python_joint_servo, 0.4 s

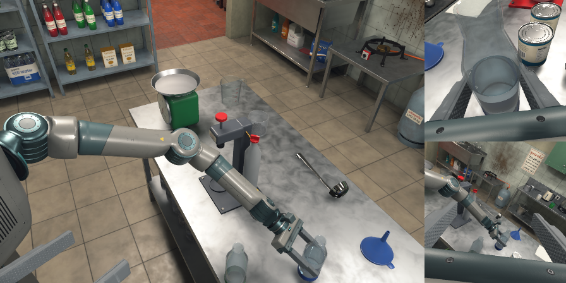R joints 67 37 -22 133 -90 67 2, 486 -42 643, 29 93 -21, 94 -24 26, 128. L joints 70 37 -108 47 41 4 -125, 909 403 88, 83 -21 -52, -25 -97 0, 71. Torso joints 825. Camera 746 -238 1112, -23 71 -66, 95 31 0
right.servo_j([1.167, 0.642, -0.379, 2.330, -1.566, 1.168, 0.036])
right.gripper.move(0.128)
left.servo_j([1.214, 0.649, -1.882, 0.823, 0.718, 0.073, -2.181])
left.gripper.move(0.071)
torso.move(0.825)

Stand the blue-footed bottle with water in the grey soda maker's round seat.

right.servo_j([1.168, 0.643, -0.379, 2.333, -1.566, 1.168, 0.039])
left.servo_j([1.086, 0.804, -1.538, 1.094, 0.564, -0.181, -2.218])
left.gripper.move(0.066)
